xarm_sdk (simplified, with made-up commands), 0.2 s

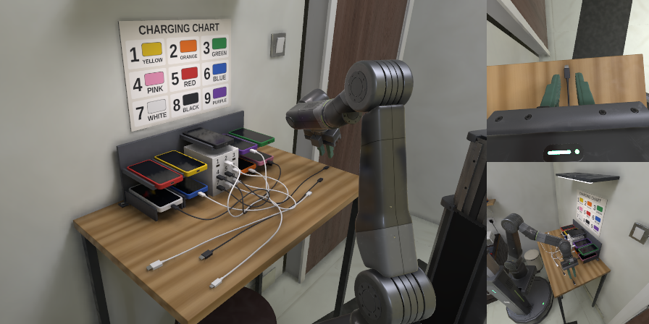R -110 -551 918, -44 -24 -87, -48 88 0, 23. Camera 550 414 1384, -31 -86 -41, -94 34 2
arm.set_servo_cartesian([-110.4, -551.3, 917.7, 179.9, -29.8, -151.6])
arm.set_gripper_position(176)

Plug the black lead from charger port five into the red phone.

arm.set_servo_cartesian([-117.8, -552.7, 908.6, 179.9, -30.1, -152.4])
